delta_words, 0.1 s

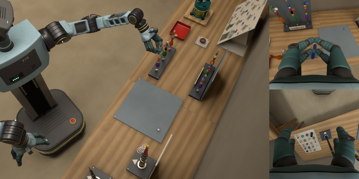R -373 1107 292, 0 100 0, 75 0 66, 112, tips 19 -66 131, 19 66 131, -19 66 131, -19 -66 131. L 184 1208 887, 59 64 -49, -63 0 -77, 0, tips 19 8 130, 19 -5 130, -19 -12 131, -19 11 131. Base. Camera 2239, 4 88 46, 100 -5 0

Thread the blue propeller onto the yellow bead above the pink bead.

R right 0 tipaway 0 L right 7 down 1 near 1t500498499i500503499m500507497r500494498 B500500500
